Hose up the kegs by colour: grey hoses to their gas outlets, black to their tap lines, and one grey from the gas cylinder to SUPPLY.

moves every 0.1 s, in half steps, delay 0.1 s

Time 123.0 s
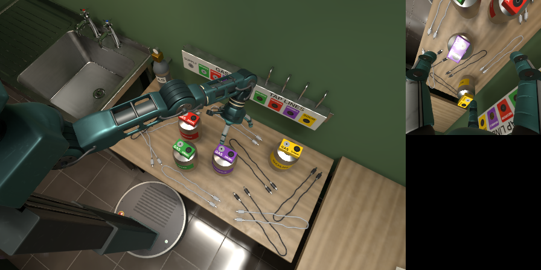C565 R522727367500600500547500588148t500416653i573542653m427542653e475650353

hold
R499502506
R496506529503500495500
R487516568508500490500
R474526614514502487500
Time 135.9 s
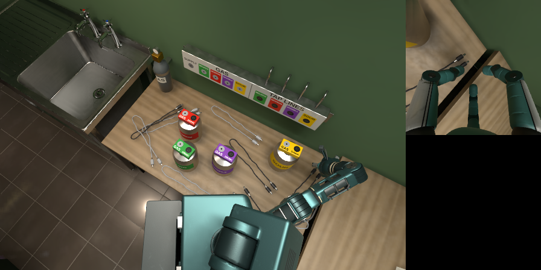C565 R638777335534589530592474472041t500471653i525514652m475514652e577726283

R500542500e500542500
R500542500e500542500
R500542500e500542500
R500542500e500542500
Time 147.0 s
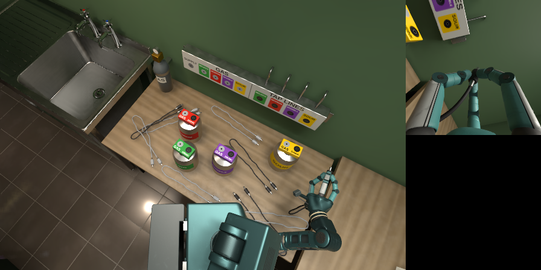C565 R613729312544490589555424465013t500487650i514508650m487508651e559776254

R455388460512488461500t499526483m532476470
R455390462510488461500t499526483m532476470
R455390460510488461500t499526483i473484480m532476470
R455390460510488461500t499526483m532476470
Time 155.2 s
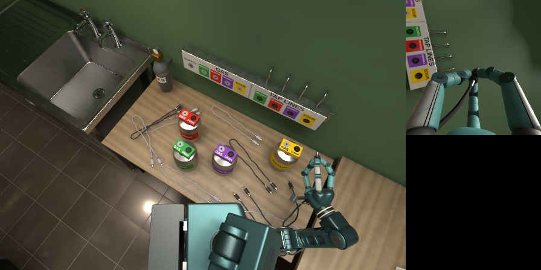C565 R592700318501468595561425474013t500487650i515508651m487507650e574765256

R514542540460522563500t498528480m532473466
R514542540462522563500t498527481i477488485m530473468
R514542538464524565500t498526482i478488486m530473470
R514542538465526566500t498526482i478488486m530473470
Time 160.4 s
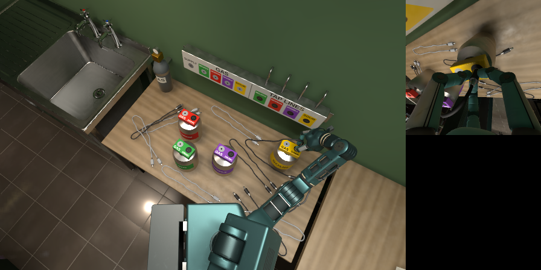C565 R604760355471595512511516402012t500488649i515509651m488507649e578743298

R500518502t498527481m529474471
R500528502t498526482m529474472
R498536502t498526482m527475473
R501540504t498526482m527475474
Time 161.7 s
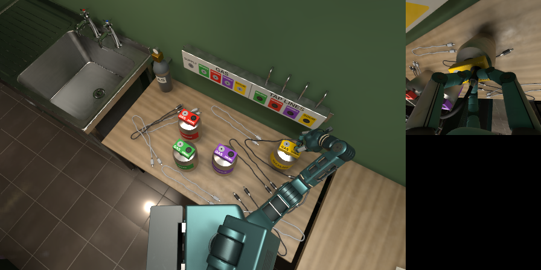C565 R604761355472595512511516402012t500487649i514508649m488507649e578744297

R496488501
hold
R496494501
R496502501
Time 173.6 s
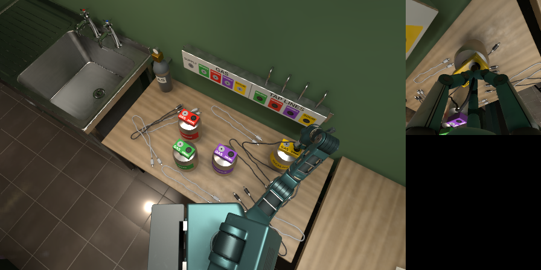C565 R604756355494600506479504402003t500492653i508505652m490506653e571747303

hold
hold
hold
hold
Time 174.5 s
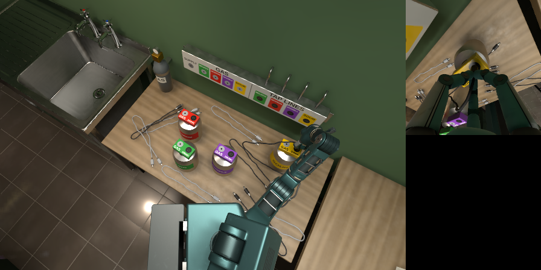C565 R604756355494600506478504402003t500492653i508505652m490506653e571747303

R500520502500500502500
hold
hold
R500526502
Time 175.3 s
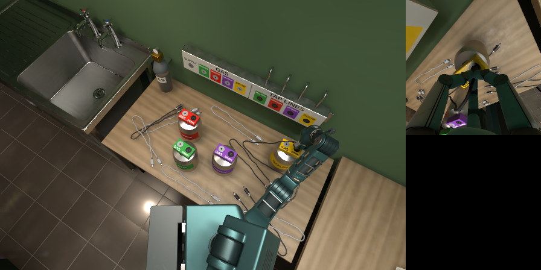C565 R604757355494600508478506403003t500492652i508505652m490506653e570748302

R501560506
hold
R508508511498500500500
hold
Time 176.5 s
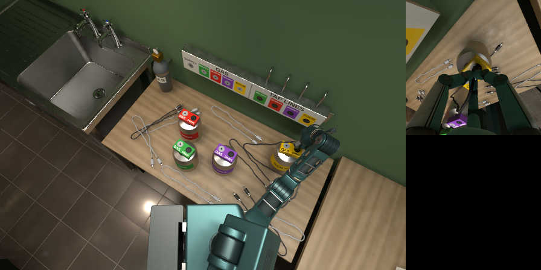C565 R605756355494599508478507403002t500492652i508504652m490506653e571747302

R504532509496500503500
R504530511
hold
hold
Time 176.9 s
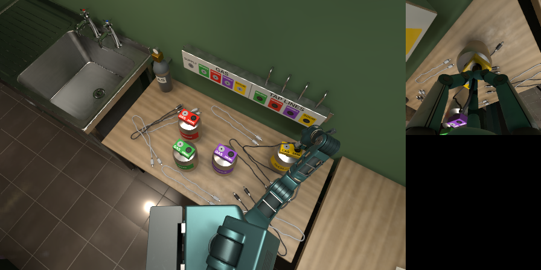C565 R604757355493600507478506403002t500492652i507504652m490506653e571747302

hold
hold
hold
hold
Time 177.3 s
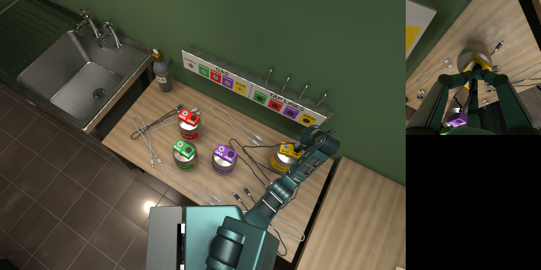C565 R604756355493599507478506403002t500492652i507504652m490506653e571747302

hold
hold
R508522511t500504498i494497497m510494495
R506514509t500495500i502501500m502499498
R508512511t500485501i512507501m491505500
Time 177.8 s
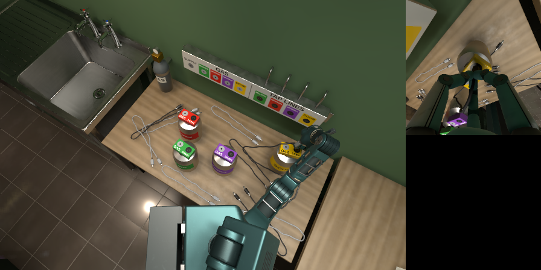C565 R604756355493599507478505403002t500492652i507504652m490506653e571747302

R506510509t500481501i516509501m487507500
Ri517510501m489507499
R500500500i509505501
R500486498i503502501m497502500
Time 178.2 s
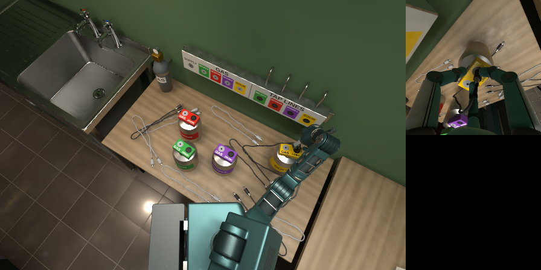C565 R605758356493600507478505403036t500474653i523513652m477513652e571747302

R500476498
R502470498m501500500
R505470497
R514466491
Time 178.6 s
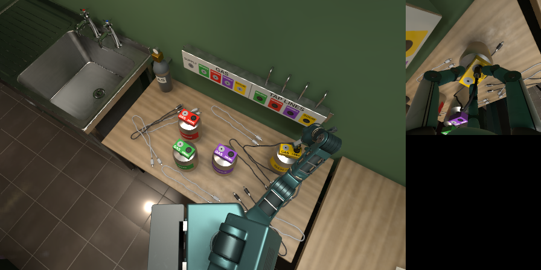C565 R605754356493600507478505403039t500473653i524514653m476514652e572745303

R521460485
R523462483
R521466485
R513480491m503498499
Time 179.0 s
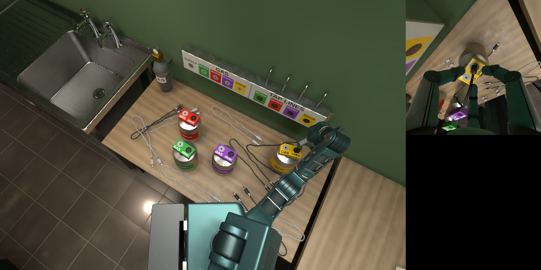C565 R608747353493600507478505403040t500473653i524514653m474515653e576740303

Rm501499500
hold
R500502500
hold
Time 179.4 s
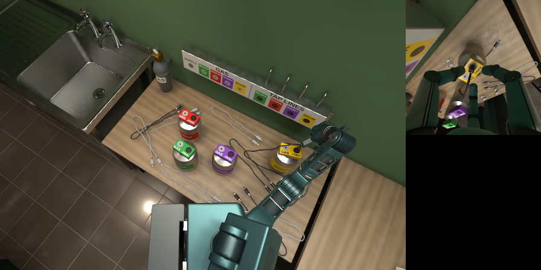C565 R610744352493600507478505403038t500473653i524514653m477514652e577738303

hold
hold
hold
hold
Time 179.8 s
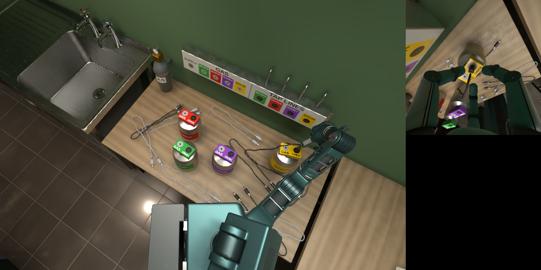C565 R610744352493599507478505403038t500473653i524514653m477514652e577738303

hold
hold
hold
R510514488497498496500t500498500i501501500m498501500
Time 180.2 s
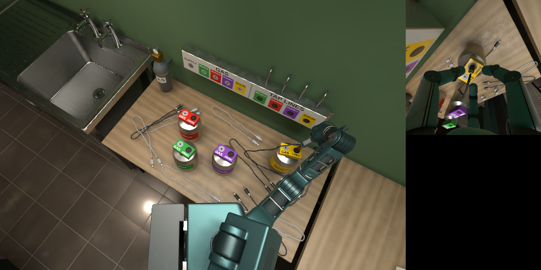C565 R610744352493600507478505403038t500473653i524514653m477514652e577738303

R519532476495496495500
R532556465494500499500
R539574459493504504500
R538594455491502504500
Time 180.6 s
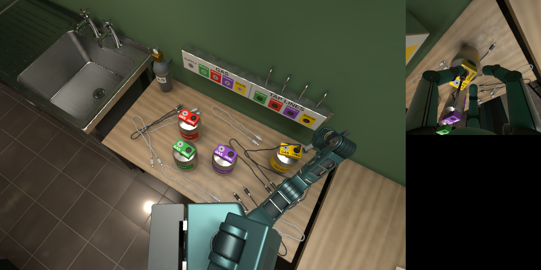C565 R615752347494600503478502402042t500471653i525515653m475514653e578741300

R530602459490500500500
R519610463491500498500
R510612467494502499500
R501612465498504500500
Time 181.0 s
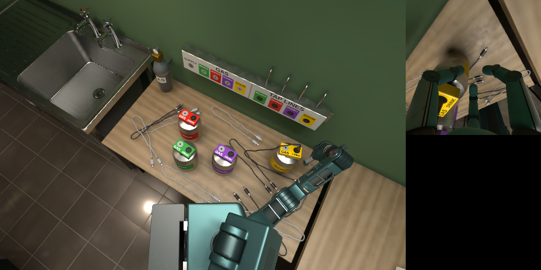C565 R620774339493600497478496403042t500471653i525515653m475515653e576750293

R496606462504508497500
R492596461505508495500
R491584465505506493500
R492564473502502491500
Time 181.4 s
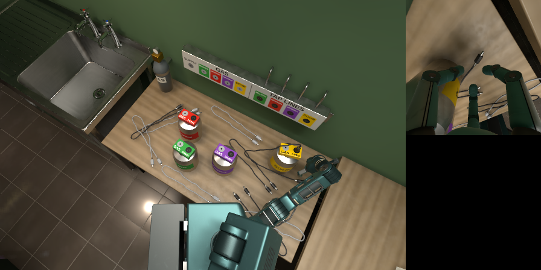C565 R619795331495600499473498404042t500471653i525515653m475515653e568763284

R494548479502500491500
R495528487
R496516493502500498500
hold
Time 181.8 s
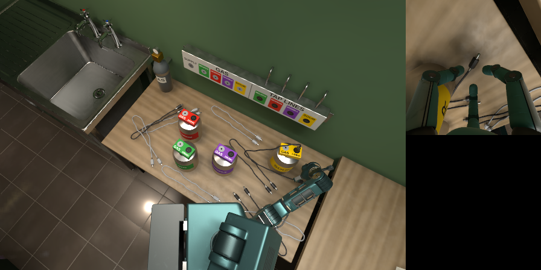C565 R618804327499600500473500404042t500471653i525515653m475515653e561770278

R500502498
hold
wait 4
R504520497500498498500
R507540494
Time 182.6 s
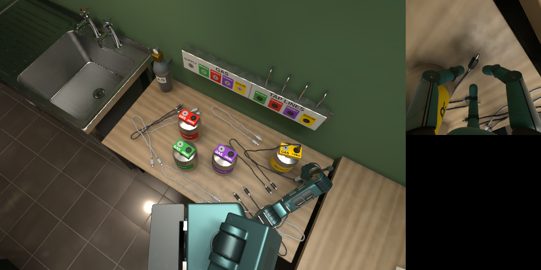C565 R618804327500600501473501404042t500471653i525515653m475515653e561770278

R505550495498498500500
R505544497
R502540498
R502534498
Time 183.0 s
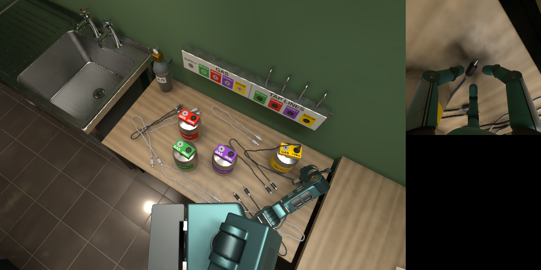C565 R620813326500600500474500403042t500471653i525515653m475515653e560771277

R500522500
hold
hold
Rt500504500i496498500m503499500
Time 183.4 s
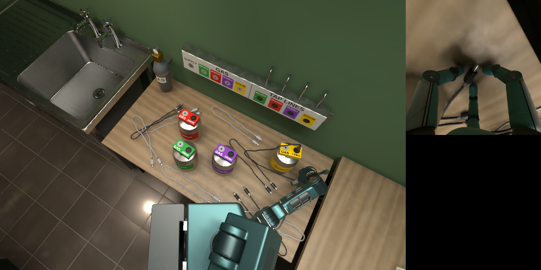C565 R620818326500600500474500403042t500471653i525515653m475515653e559772276

Rt500506500i495497500m504497500
Rt500506500i495497500m504497500
Rt500506500i494497500m505497500
Rt500506500i494497500m505497500
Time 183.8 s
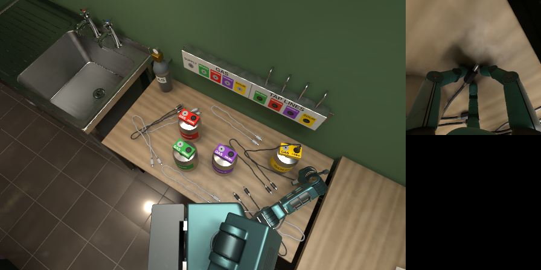C565 R620818326500600500474500403031t500477653i520512653m479512653e559772276

Rt500506500i494497500m505497500
Rt500502499i497499499m501499499
Rt500506497i492495495m507496496
Rt500511494i486492491m513492492
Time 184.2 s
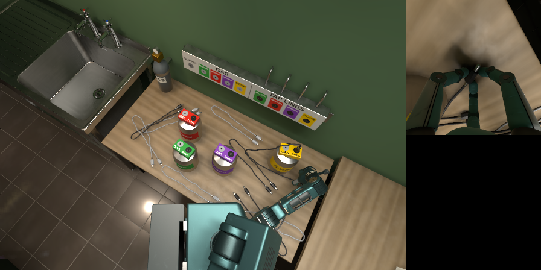C565 R620817326500600500474500403025t500480653i518510654m481511653e559772276

Rt500512494i485491492m514492493
Rt500511495i490494495m507496497
Rt500512495i492495497m503498500
Rt500513494i492494496
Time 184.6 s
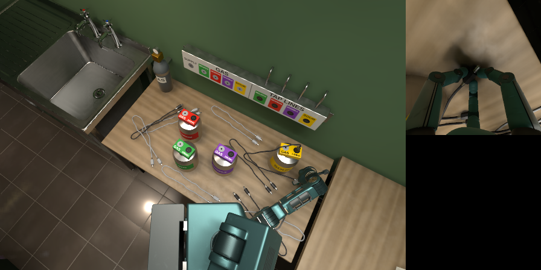C565 R620818326500600500474500403019t500479653i515508651m486508650e559772276

Ri492494496m503497498
Ri492493496m503497498
Ri492493496m503496498
Ri493493495m503496498
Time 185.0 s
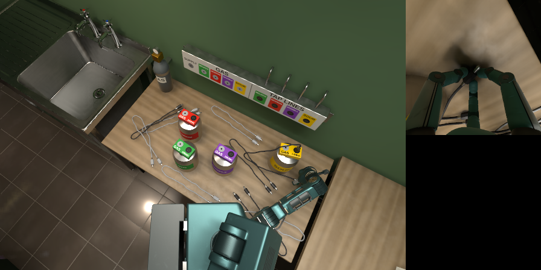C565 R620818326500600500474500403019t500479653i515508652m486508650e559772276

R499496494i493492495m503496498
R494484483500506500500i493492495m502496498
R488480464500514500500i493492496m502496499
R481486439500524500500t500513494i494492496m502496499
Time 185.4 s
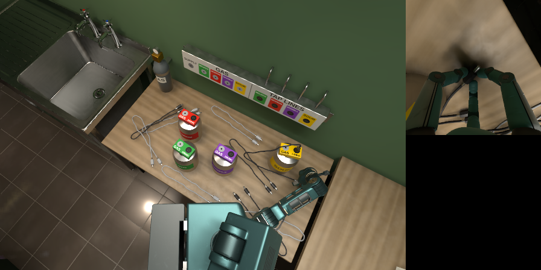C565 R619815323500600500470500405019t500479653i515508651m486508650e557773274

R475494419500532500500i494491496m502495499
R471498410500534500500t500514493i493491495m503495498
R473498410500534500500t500515493i492489494m504494497
R474498413500534500500t500516492i490488493m506492496
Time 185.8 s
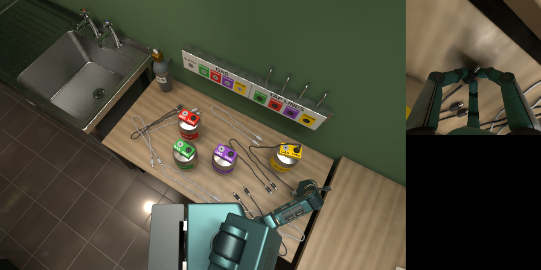C565 R614814307500600501452501413019t500479653i515508651m486508651e550778267

R476504425498530500500t500516493i490488493m506492496
R484518450498520500500i490488493m506492496
R493524475498510500500t500510496i494493496m503495498
R498516492t500502500i499499500m500499500
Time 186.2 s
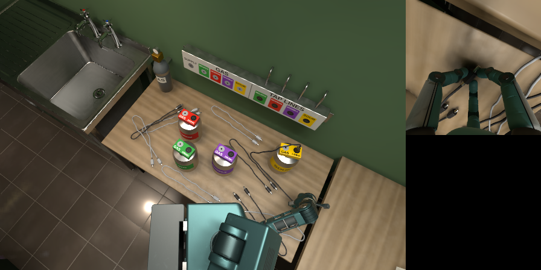C565 R610816294501600500436501423019t500479653i514508651m486508650e541782261

R502506498t500499500i501500500m499500500
Rt500499499i501501500m498501500
R500500500t500499499i502501500m498501500
Rt500498500i502501500m498501500
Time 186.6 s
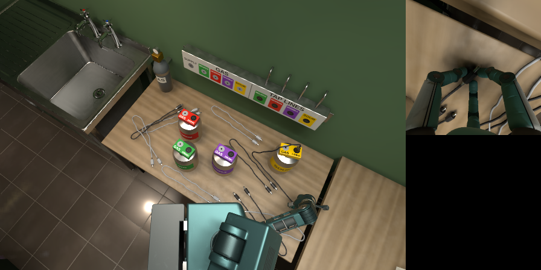C565 R610818294500600500436500423023t500477653i516509652m485509651e540783260

Rt500493500i508504500m493504501
Rt500494499i508505500m492505501
Rt500497499m493504501
Ri503502501
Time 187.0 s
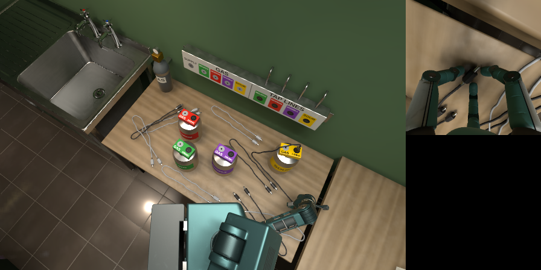C565 R610818294500600500436500423037t500471652i523513652m478513652e540783260

R500496500m498501501
R500488500
R500474500
R500456500m499500500
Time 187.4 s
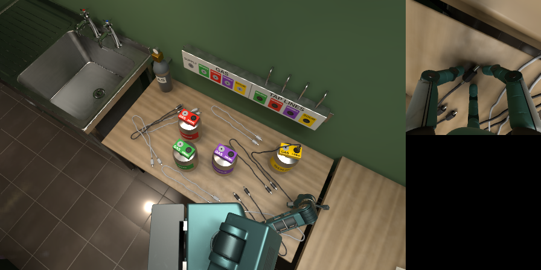C565 R610816294500600500436500423041t500471652i525514653m475514653e540783260

R500440500
R500426500
R500432500
R500460500
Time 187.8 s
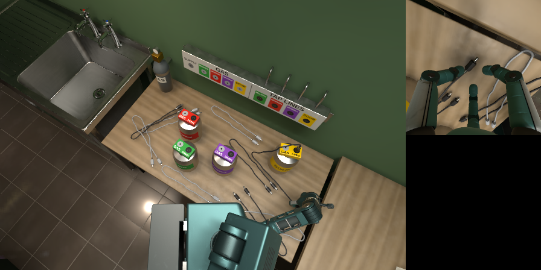C565 R610803294501600500436501423042t500471652i525514653m475515652e545781262

R500488500
hold
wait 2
R504500497 B499500501
R507500496 B498500503
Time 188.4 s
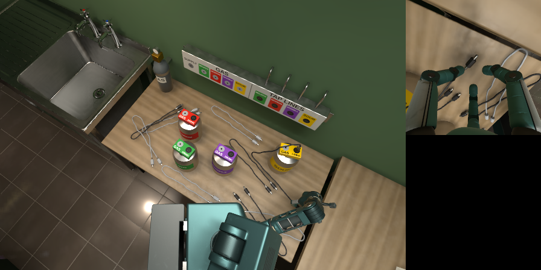C565 R610800294500600500436500423042t500471652i525514653m475515652e547780263

R509500496500502500500 B496500505
R512498498 B494500507
R515498495 B493500509
R519498492500502500500 B492500510
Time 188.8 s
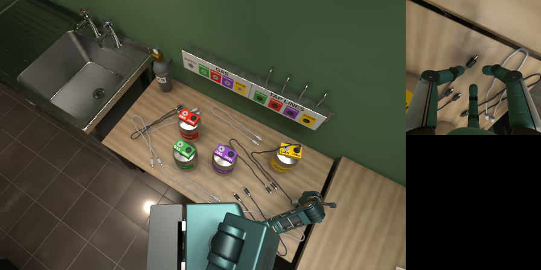C565 R610800294500600500436500423042t500471652i525514653m475515652e547779263

R524500489 B490500511
R530500486500504500500 B489500513
R529500484500504500500 B488500515
R531500483500506498500 B487500516
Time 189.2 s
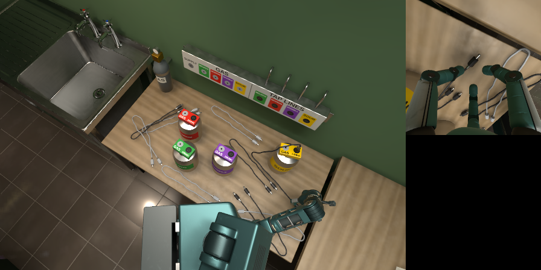C565 R610800296500600500437500422042t500471652i525514653m475515652e546778264

R535500481500506498500 B486500516
R538498478500506500500 B485500518
R542500475500506500500 B484500519
R544500475500506500500 B483500520
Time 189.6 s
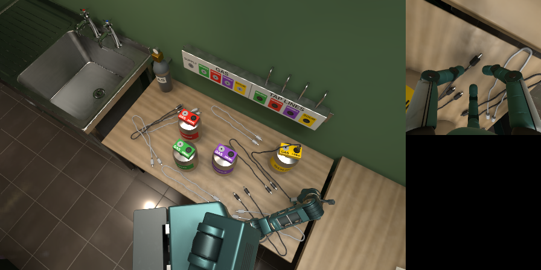C565 R609800297500600500438500422042t500471652i525514653m475515652e544776266

R543500473500508500500 B483500520
R545498472500508498500 B483500521
R547500472500508498500 B482500521
R547500472500508500500 B482500521
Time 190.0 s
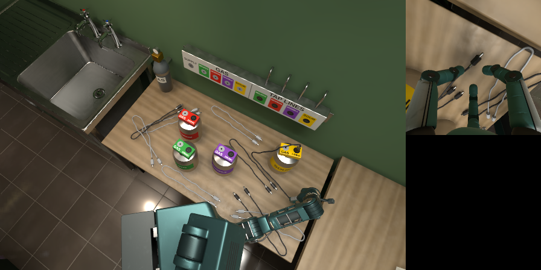C565 R609800298500600500438500421042t500471652i525514653m475515652e543774267

R545500470500508500500 B482500521
R546498468500508498500 B483500521
R546500468500508500500 B483500521
R547500470500508500500 B483500521
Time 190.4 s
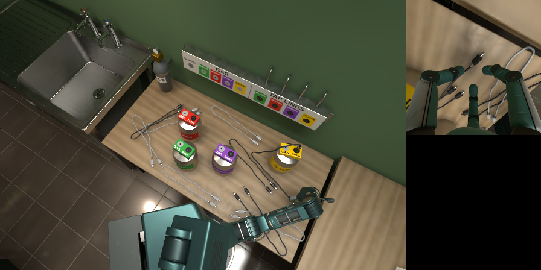C565 R609800298500600500438500421042t500471652i525514653m475515652e540769268

R545500470500508500500 B483500520
R543500469500508498500 B484500519
R541498469500508498500 B485500518
R539500470500508500500 B486500517
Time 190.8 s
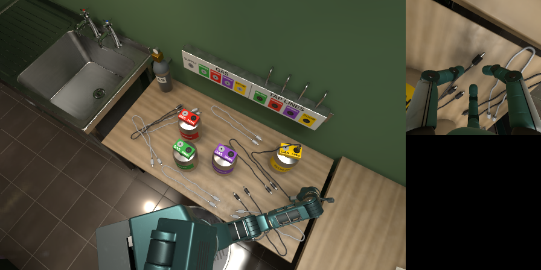C565 R609800299500600500438500421042t500471652i525514653m475515652e539766268

R539500472500506500500 B487500516
R535500472500506500500 B488500514
R532500475500506498500 B489500513
R528500476500506498500 B490500511
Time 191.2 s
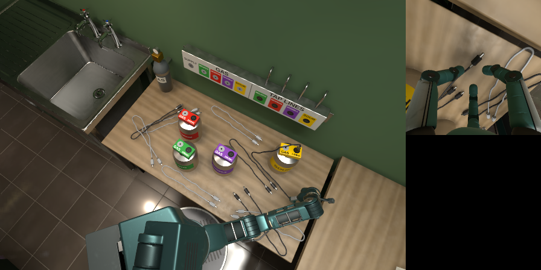C565 R609800298500600500438500421042t500471652i525514653m475515652e538763268

R524500479500506500500 B491500510
R522500479 B492500508
R519500482500504500500 B494500506
R513500485 B496500504
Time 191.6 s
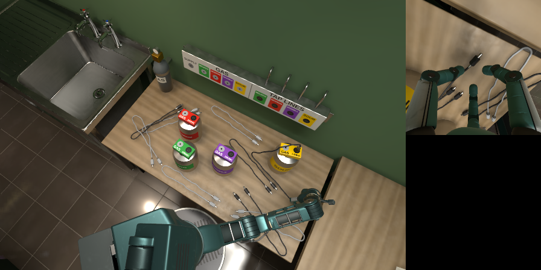C565 R609800296500600500437500422042t500471652i525514653m475515652e537760267

R510500488500504500500 B498500503
R508500488
R504500491
R503500493500502498500
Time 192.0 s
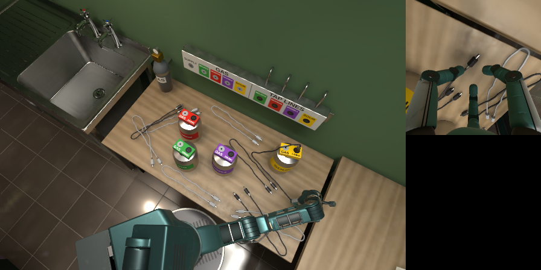C565 R610800295500600500436500423042t500471652i525514653m475515652e537759267

hold
R499500496
hold
hold
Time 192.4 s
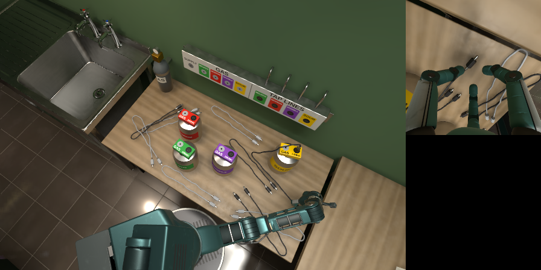C565 R610800294501600500436500423042t500471652i525514653m475515652e536759266

R500500502
hold
hold
hold
R489496498494492493500t500504501i495497500m504497500
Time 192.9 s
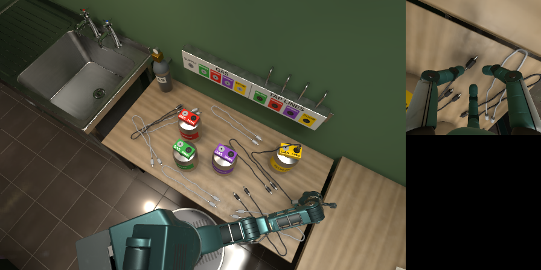C565 R610800294501600500436500423042t500471652i525514653m475515652e536759266

R479492496487482488500
R472498502478472482500t500505500i495497500m504497500
R474506512469466480500t500502499i498499499m501499499
R476518521465466481500t500505498i494496497m506497498
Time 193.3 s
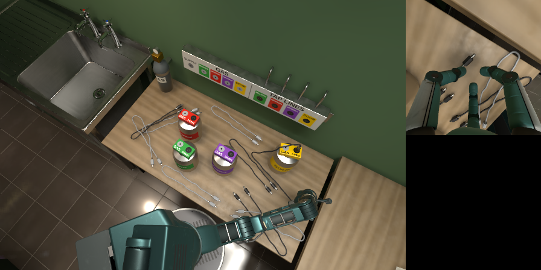C565 R607799293511599490447497415031t500476653i520512653m479512652e532763267

R483524526468472484500t500502500i499499500m502499500
R491528526473480489500t500502499i497498499m503499499
R497526525480486494500t500506498i492495497m508496497
R500518518487492497500t500501500i499500500m501499500
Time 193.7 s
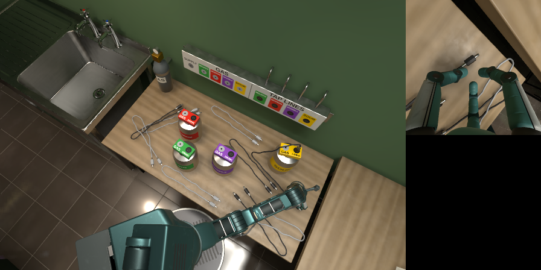C565 R604804298525593472462483409024t500479651i517510651m482510651e525767272

R500510512t500504499i496497498m505497498
Rt500497502i506503502m496502502
Ri505503502m496502502
hold
